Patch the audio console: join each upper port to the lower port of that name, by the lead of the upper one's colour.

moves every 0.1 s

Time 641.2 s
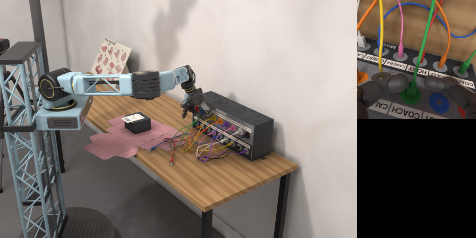C525 R535748784538592510434519573022t500476658i530622660m500521660r470621660e470659671

R498496498i500503497
hold
Rt500501500r500503497
hold
hold
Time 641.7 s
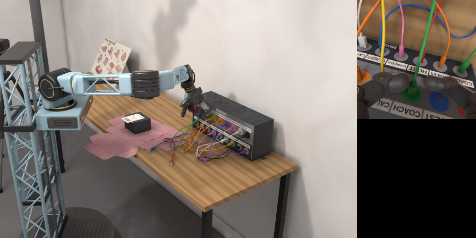C525 R535747783538592510434519573021t500477658i530624657m500521660r470619662e469659671

R499497499r500503497
R497494498e499499498
R493489496500502500500r500503497e497495496
R489487495500504500500r500503497e496492495
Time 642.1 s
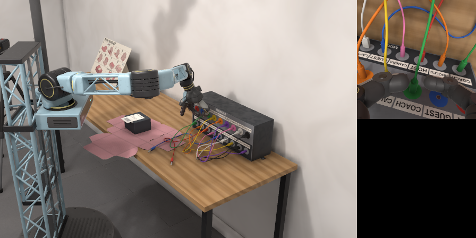C525 R533744782538592509435519574020t500477658i530625657m500521660r470617663e469658670

R483486492500507500500r500503497e494488495
R478487490500511500500e494486495
R472490489500515500500r500505496e494486496
R470491488500518501500t500498500m500502500e495486498
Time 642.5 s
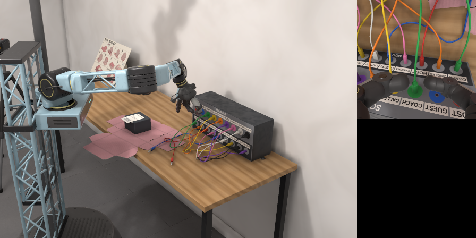C525 R525740778539592504446519582020t500477658i530625657m500521660r470616664e466652667

R470495488500519501500e496489500
R473496489500519501500r500505496e498491501
R476499491500518501500r500505496e500494502
R480500492501519502500e501496503
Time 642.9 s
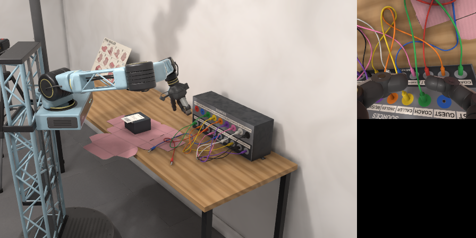C525 R513738773538592494473517595024t500475658i530625657m500523660r470623659e465649667

R483502493502519502500e502499503
R485502494502519502500e502501503
R485503495502518502500e502502502
R485503495503518501500e501503501
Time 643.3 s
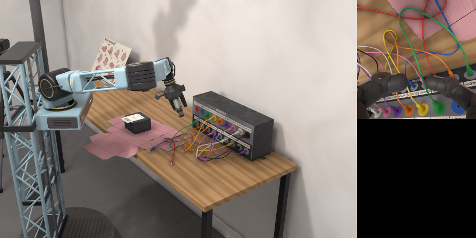C525 R506739770533594488499514599024t500475658i530625657m500523660r470625657e465649668

R485502494503519501500e501502500
R485503493503519501500e501502500
R486503494503519501500e501503500
R486503494503518500500e500503499
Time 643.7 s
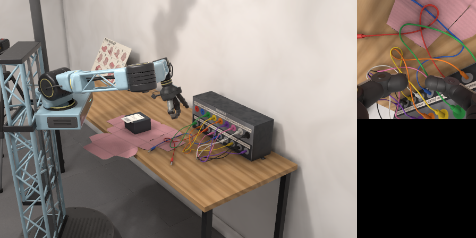C525 R501740768529594484522509597024t500475658i530625657m500523660r470625657e465650667

R485503494502518500500e500503499
R485503494502518500500e500503499
R485503495503519500500e500503498
R485502494503519499500e499503497
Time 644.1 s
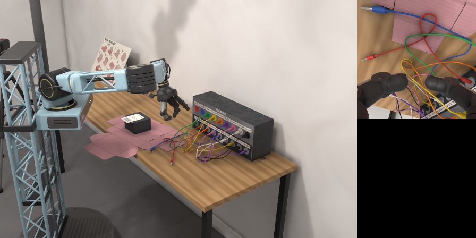C525 R494742765524595481550505586024t500475658i530625657m500523660r470625657e465651667

R485503494503519499500e499503497
R485503494502518499500e499503497
R486503493502518499500e499502497
R485503493503518499500e499503496
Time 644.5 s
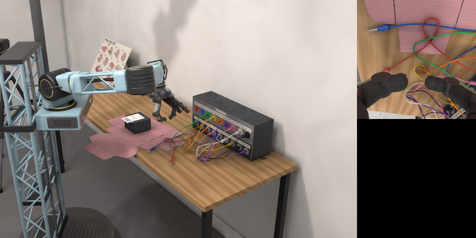C525 R488743762521595478571501570024t500475658i530625657m500523660r470625657e465652665

R485503494503519499500e499503496
R485503494502519499500e499503497
R485503494502518498500e498503497
R485502494502518498500e498502496
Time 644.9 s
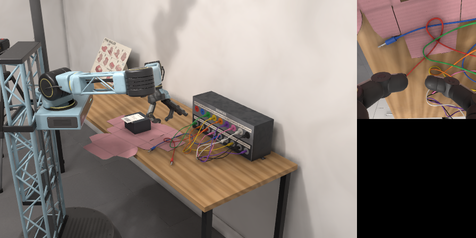C525 R481744760517596477587496549024t500475658i530625657m500523660r470625657e464653663

R486503494502518498500e499503497
R487505495501519498500e500504499
R489507495501519499500e501505500
R490509496500518499500e502506501
